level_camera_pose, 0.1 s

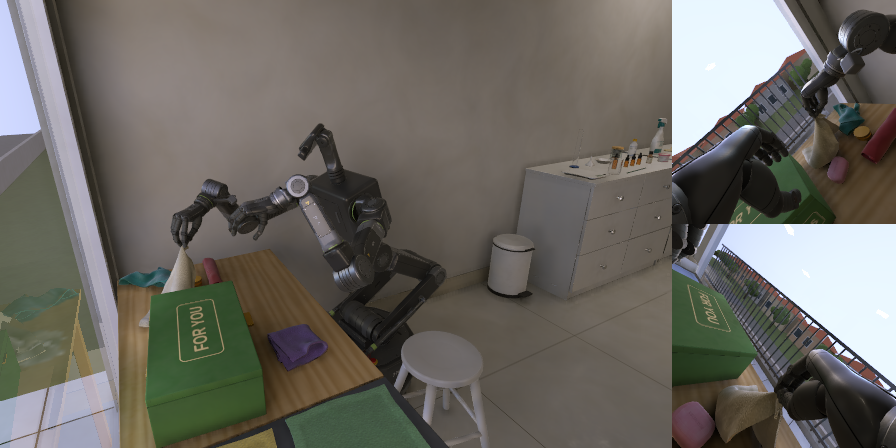R -499 511 1206, -19 90 -39, -39 -43 -81, 0, tips 16 50 121, 22 55 126, 3 56 126, -13 49 122, -27 51 109. L -281 448 1130, -37 93 -5, 92 38 11, 48, tips 15 -15 124, 21 -78 125, 4 -78 125, -12 -79 121, -28 -81 109. Base. Camera 1419, -1 35 94, 100 1 0
R375628551481590461461457419000t500500500i500500500m500500500r500500500l500500500 L430612532463593495592538511048t500500500i500500500m500500500r500500500l500500500 B500500500

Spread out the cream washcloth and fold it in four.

R375623551480590461460456419000t503519490i498483493m501490495l500501500 L430612532463593495592537511048i500501500r500499500l500499500
